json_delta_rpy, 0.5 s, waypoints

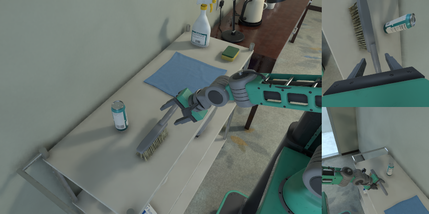R 25 -509 79, 2 -64 -77, 4 -77 64, 67. Camera 556 -195 767, -57 -39 -72, -55 84 -1

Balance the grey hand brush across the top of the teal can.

{"arm": {"position": {"x": 0.0, "y": -19.8, "z": -24.5}, "rotation": {"roll": -0.8, "pitch": 0.0, "yaw": 0.0}, "grip": 0.41}}
